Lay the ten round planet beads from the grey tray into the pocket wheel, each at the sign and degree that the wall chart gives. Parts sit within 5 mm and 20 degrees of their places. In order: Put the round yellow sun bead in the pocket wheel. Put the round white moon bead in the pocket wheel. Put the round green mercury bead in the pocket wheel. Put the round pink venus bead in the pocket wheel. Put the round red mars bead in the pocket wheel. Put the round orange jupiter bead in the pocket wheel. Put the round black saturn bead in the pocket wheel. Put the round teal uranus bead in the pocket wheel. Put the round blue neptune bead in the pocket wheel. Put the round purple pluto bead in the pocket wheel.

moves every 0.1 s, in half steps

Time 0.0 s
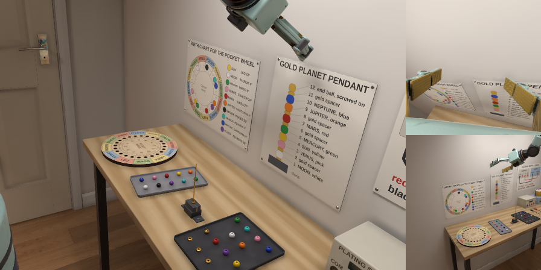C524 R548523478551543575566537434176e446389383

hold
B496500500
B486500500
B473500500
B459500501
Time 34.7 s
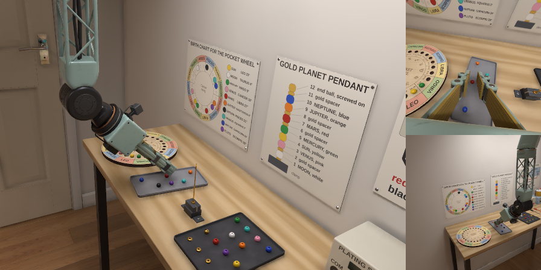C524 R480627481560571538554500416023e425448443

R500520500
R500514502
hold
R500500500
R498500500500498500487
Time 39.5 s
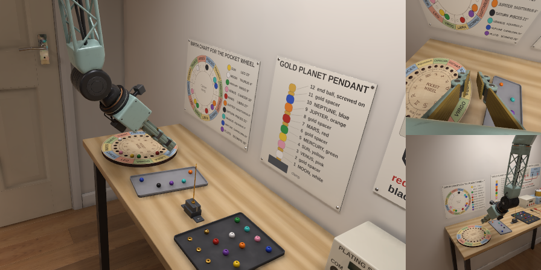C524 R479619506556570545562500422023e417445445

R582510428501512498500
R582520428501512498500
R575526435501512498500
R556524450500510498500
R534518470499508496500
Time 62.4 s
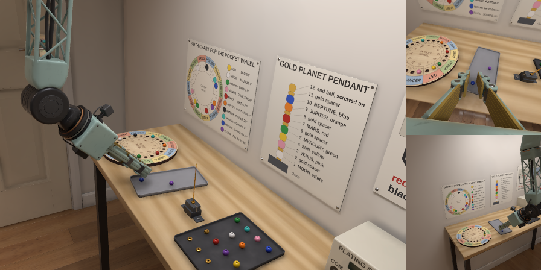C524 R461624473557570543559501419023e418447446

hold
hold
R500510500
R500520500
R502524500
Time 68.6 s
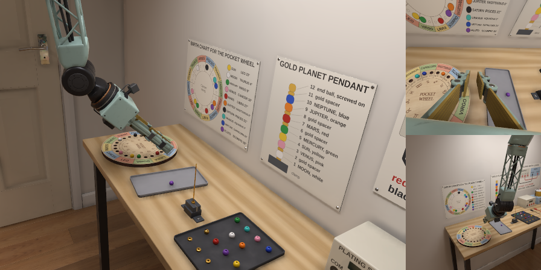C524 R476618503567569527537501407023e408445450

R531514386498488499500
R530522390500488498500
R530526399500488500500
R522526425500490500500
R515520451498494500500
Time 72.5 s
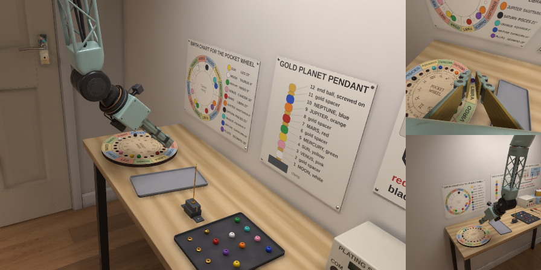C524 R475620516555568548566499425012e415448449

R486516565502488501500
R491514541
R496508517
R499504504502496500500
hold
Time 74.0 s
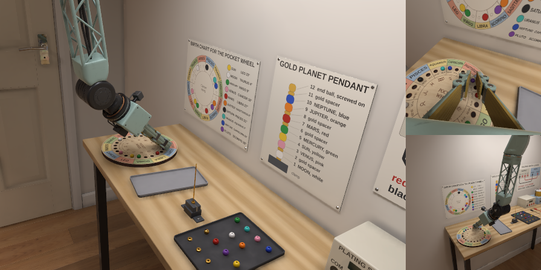C524 R472628526552568552570500429023e415456455

hold
hold
hold
hold
hold
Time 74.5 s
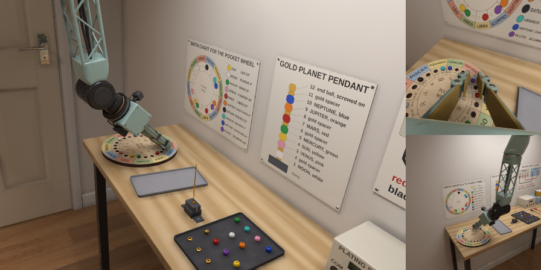C524 R472628525552568552570500429024e415456455

hold
hold
hold
hold
hold
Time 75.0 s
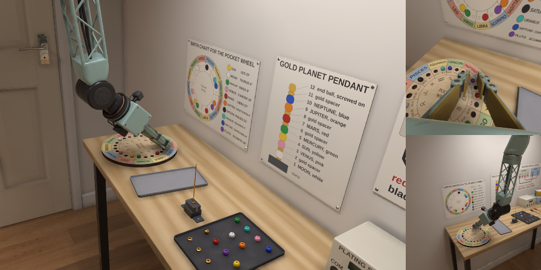C524 R472628525552568552570500429024e415456455

hold
hold
hold
hold
hold
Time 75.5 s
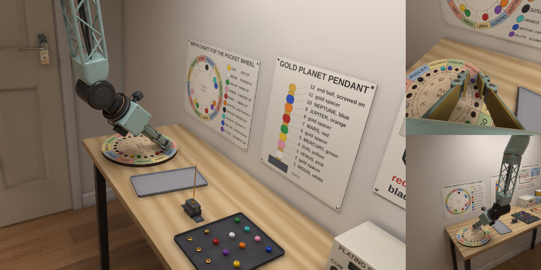C524 R473628525552568552570500429024e415456455

hold
hold
hold
hold
hold
hold
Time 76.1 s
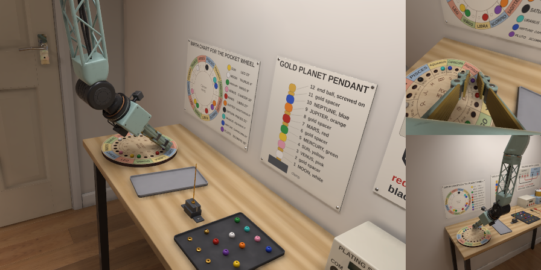C524 R473628525552568552570500429024e415456455

hold
R500492500
R500478500500500500540
R496454499500500500540
R489438496500500500540
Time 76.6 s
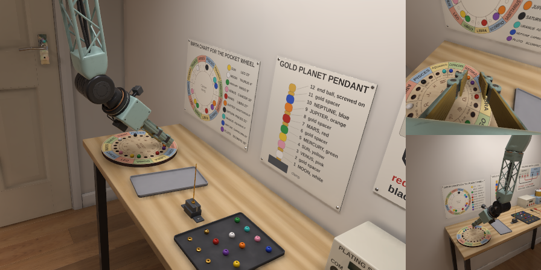C524 R472622525552568552571500429044e414453452

R478424495500500500540
R470416493500502500540
R457412490498502500540
R446414488498500500540
R442420487500500500540
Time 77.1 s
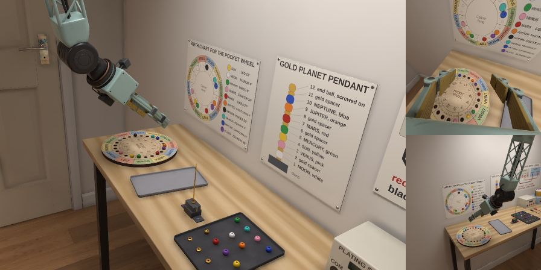C524 R462600523552568552571500429116e403434442

R442430487500500500540
R453446490500500500540
R468468493498500500539
R485488497
hold
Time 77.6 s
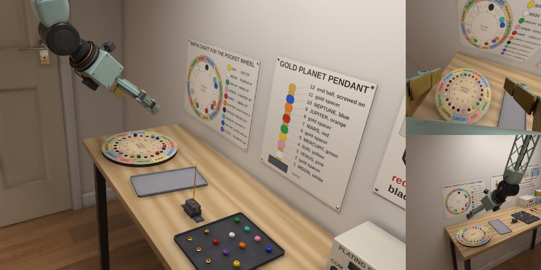C524 R453591521552568552571500429176e393424435

hold
hold
hold
hold
hold
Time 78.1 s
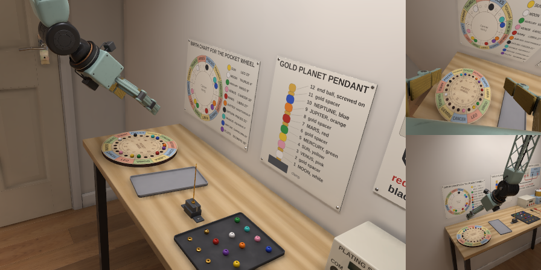C524 R453591521552568552571500429176e393424435

hold
hold
hold
hold
hold
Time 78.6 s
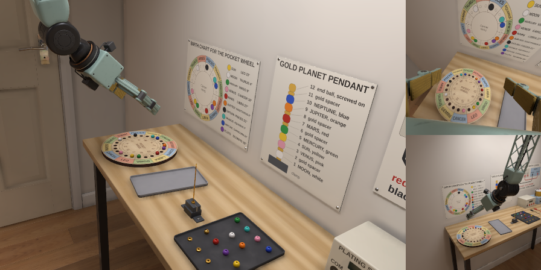C524 R453591521552568552571500429176e393424435

done
